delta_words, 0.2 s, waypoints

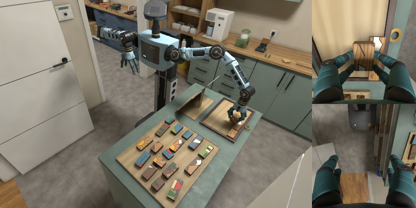R -174 617 1077, 0 100 0, 74 0 -68, 112, tips 19 -66 131, 19 66 131, -19 66 131, -19 -66 131. L 563 845 828, -2 100 0, 73 1 -68, 39, tips 19 27 131, 19 -28 131, -19 -28 131, -19 28 131. Base. Camera 1787, 1 66 75, 100 -2 0

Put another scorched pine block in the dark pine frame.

R right 0 tipaway 0 L right 68 down 9 away 32 tipright 1 close 15t500491498i500515496m500515496r500486496 B500500500
